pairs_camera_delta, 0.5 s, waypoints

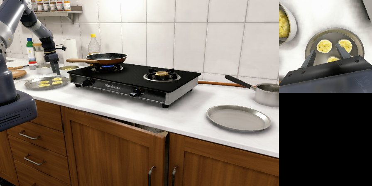R -530 -134 1381, 12 91 40, 61 25 -76, 71. Base. Camera 1242, -1 -95 -33

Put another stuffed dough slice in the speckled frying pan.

position x=-5 y=+3 z=+3 rotation rx=+0.2 ry=-0.7 rz=-0.1 | base forward=+0 left=+0 turn_left=+0.0
